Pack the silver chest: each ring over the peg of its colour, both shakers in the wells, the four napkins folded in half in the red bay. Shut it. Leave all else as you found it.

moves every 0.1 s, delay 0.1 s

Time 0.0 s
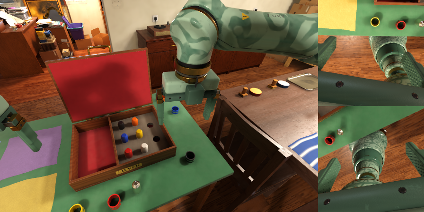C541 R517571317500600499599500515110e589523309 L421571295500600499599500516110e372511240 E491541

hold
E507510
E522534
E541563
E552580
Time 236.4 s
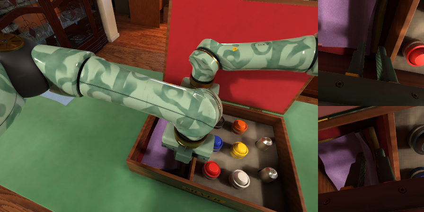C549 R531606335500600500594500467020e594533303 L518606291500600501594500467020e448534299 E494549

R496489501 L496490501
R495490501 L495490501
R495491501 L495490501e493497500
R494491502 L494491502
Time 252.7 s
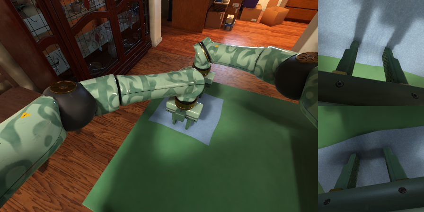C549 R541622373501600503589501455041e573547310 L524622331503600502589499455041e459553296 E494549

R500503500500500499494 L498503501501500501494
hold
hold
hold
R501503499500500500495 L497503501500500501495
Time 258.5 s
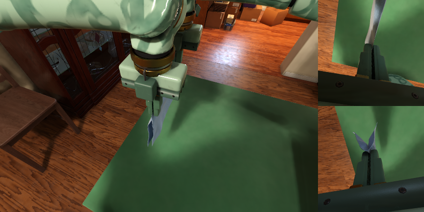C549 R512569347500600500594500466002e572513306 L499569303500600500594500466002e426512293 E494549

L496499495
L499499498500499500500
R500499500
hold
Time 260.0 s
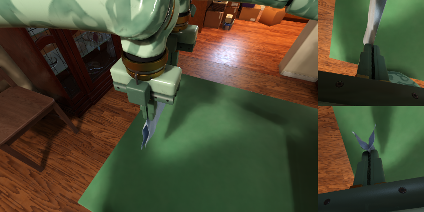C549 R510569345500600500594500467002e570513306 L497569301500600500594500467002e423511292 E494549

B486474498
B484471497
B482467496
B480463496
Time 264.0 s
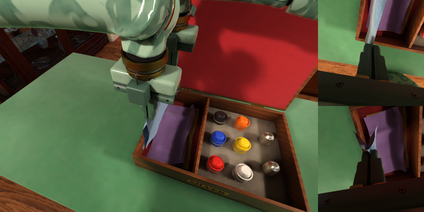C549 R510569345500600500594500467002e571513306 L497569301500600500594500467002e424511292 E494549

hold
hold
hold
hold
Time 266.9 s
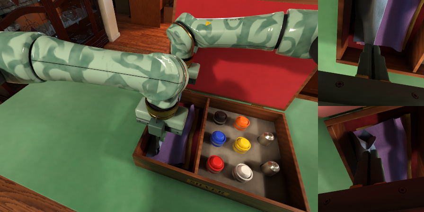C549 R517597346499600500594501466002e579528308 L504597302499600500594501467002e433530298 E494549

R512515495501500503500 L512515495501500503500
R511516495501499503500 L511516496501500503500
R511516495501499503500 L511516496501500503500
R511515495501500503500 L512515495501500502500
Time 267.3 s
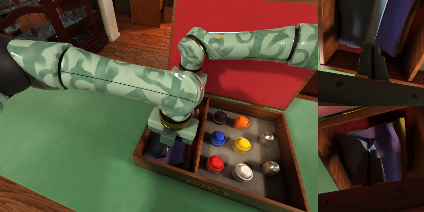C549 R522604344495600502594505467002e586533307 L509604300494600502594506467002e441533299 E494549

R512514495501500503500 L512514495501500502500
R514513495 L513513495501500502500
R515511494500500501500 L515511495
R514508494 L514508494
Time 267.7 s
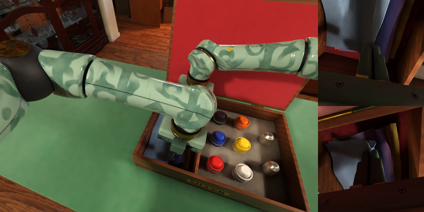C549 R528610342491600503594509467002e593537304 L515610298491600503594509467002e449536299 E494549

R512505495 L512505495
R510503496 L510503496
R507501497 L507501497
L504500498
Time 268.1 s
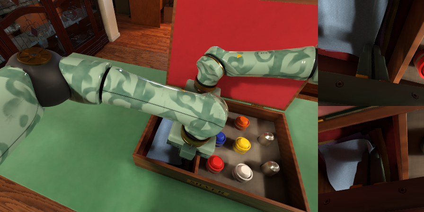C549 R533613340491600503594510467002e598538302 L520613296491600503594510467002e455538298 E494549

R501499499
hold
hold
hold
R500500500500500500517 L499500500500500500517
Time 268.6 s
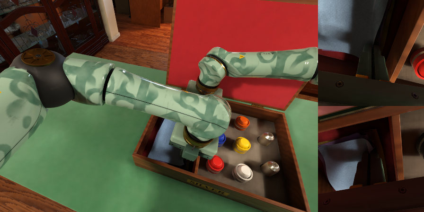C549 R534613340491600503594510467002e599538301 L521613296491600503594510467002e456539298 E494549

hold
hold
R499499499
hold
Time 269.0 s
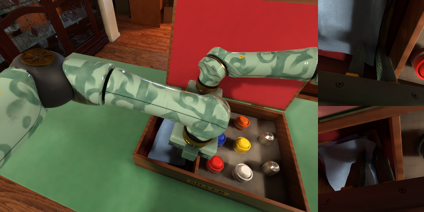C549 R534613340491600503594510467019e599538301 L521613296491600503594510467019e456539298 E494549

hold
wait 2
R501496499 L501496499
R502492499500500498500 L502492498500500498500
R503488499499500496500 L503488498499500496500
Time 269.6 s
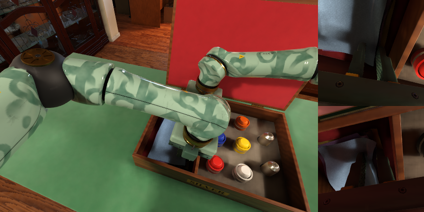C549 R534612340491600503594510467019e599538301 L521613296491600503594510467019e456538298 E494549

R502484499498500495500 L502484499498500495500
R501480499498500495500 L501480499498500495500
R499477500498500496500 L499477500499500496500e488493502
R494477502499500497500 L494477501e488490501
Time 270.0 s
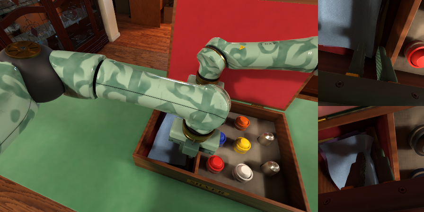C549 R535606339497600501594503467019e597533302 L522606295498600501594503467019e452535298 E494549

R489478503 L490478503
R487479504 L488479503
R487481504 L486480504
R486481505 L485481504
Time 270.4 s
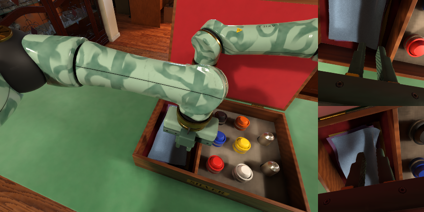C549 R531597341500600500594500467019e593527304 L519596296499600501594501467019e447530298 E494549

R485481505500500500537 L485482504500500500537
R487483504 L487484504
R489486503 L490486503
R492490503 L493489502
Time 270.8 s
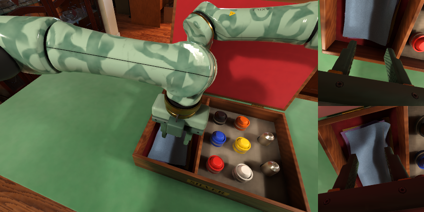C549 R525589343500600500594500467056e587523305 L512589299500600501594501467056e440525298 E494549

R495493502 L494493502
R497496500 L497496500
R499498499
hold
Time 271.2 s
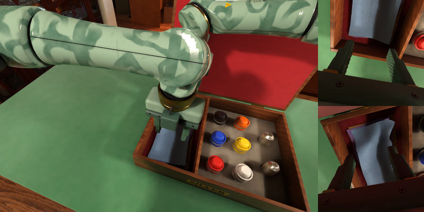C549 R523586344500600500594500467056e584522306 L510586299500600501594501467056e438522297 E494549

L500500500
hold
hold
R500498500 L500498499
R500492499e500494498 L500493499e500486496
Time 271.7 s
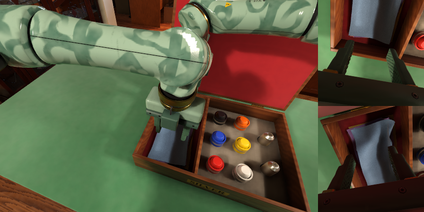C549 R523586344500600500595500467056e584522306 L510586299499600501594501467056e438522297 E494549

R500485499501500500500e499485495 L500485499e501473492
R500478498e497478493 L500479498e502467489
R500474498e496475493 L500475497e502465488
R500473499e496474493 L500473499e502466488
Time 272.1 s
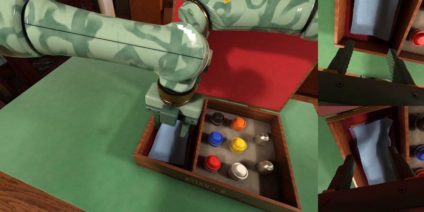C549 R523584346500600501594501467056e583522307 L510585302499600501594501467056e438519297 E494549

R500477500e496478494 L500477500e501472491
R500480500e497480494 L500480500e501476492
R500478499e496478494 L500478499e501475492
R500478499e496477494 L500477499e501475492
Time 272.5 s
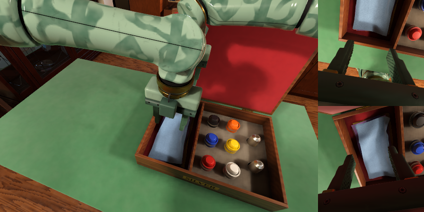C549 R522583350500600501594501467056e581521308 L509584306499600501594501467056e438515297 E494549

R500482500e497481495 L500482499e501480494
R500483500e497483496 L500483500e501480494
R500481500e497481495 L500481501e501479494
R500479499e496479495 L500479500e501478494
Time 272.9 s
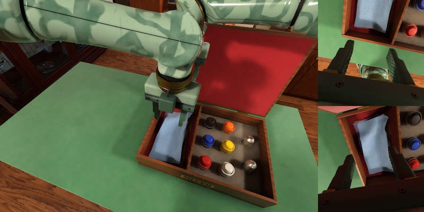C549 R522583353500600501594500467056e579521309 L509584309499600501594501467056e439514297 E494549

R500479499e496478495 L500479499e501477494
R500478500e496477495 L499478499e501476494
R500481501e496479496 L499480500e501477495
R500486500e496483497 L500485500e502482496
